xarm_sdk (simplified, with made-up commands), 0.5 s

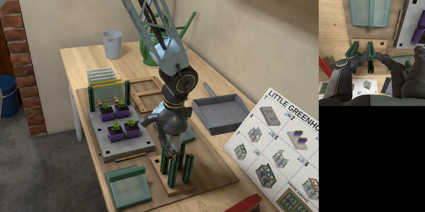R 641 -51 155, -1 7 -100, -3 100 7, 13, tips 0 -20 175, 30 116 163, 0 17 177, -30 117 163. Base. Camera 339 -653 787, 33 75 -57, 93 -36 6
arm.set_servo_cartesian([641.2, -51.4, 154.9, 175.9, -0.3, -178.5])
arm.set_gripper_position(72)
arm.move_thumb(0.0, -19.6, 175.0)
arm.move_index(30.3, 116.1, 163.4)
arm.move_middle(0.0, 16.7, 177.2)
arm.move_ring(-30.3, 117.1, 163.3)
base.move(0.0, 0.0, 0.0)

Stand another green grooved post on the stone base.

arm.set_servo_cartesian([635.0, -39.6, 208.8, 175.8, -0.3, -178.5])
arm.set_gripper_position(0)
arm.move_thumb(0.0, 0.4, 167.0)
arm.move_index(30.3, 100.7, 172.3)
arm.move_middle(0.0, -13.3, 162.2)
arm.move_ring(-30.3, 101.6, 173.7)
base.move(-0.1, 0.0, 0.0)
